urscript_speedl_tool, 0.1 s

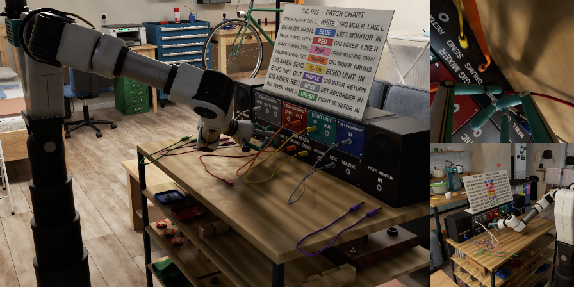R 207 542 1611, 79 46 42, -60 39 70, 27, tips 0 -7 176, -38 -21 122, -2 8 174. Base. Camera 569, -1 31 95, 100 2 0

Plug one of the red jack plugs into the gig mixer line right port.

speedl(in_tool([0.017, 0.009, -0.016, -0.17, 0.34, 0.02]), a=5)
rq_move(237)
set_thumb([0.000, 0.000, 0.000])
set_index([0.000, 0.000, 0.000])
set_middle([0.000, 0.000, 0.000])
set_base([0.000, 0.000, 0.00])
